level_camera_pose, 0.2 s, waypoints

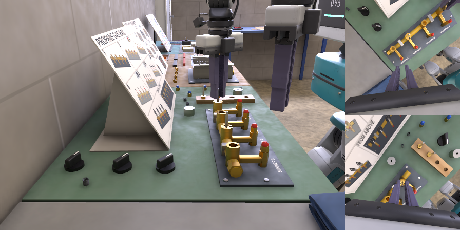R 125 237 750, 0 100 0, 88 0 47, 15. L 191 169 469, 0 100 0, 53 0 85, 19. Base. Camera 316, -1 37 93, 100 3 0
R531559437500600500588500547015 L548542367500600500553500585019 B500500500

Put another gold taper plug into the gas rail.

R531555438500600500587500549015 L547542366500600500538500593019
